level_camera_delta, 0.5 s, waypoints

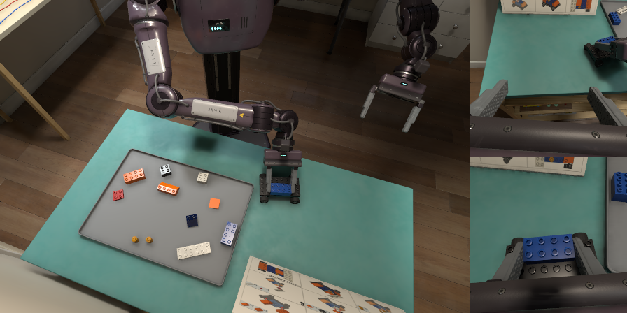R 142 760 339, -3 63 -78, -100 0 3, 63. L 436 608 484, -33 64 -69, -90 0 44, 110. Base. Camera 807, 0 86 51, 100 0 0

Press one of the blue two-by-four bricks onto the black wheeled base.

R499491500500500500515 L499500501500500500500 B500500500
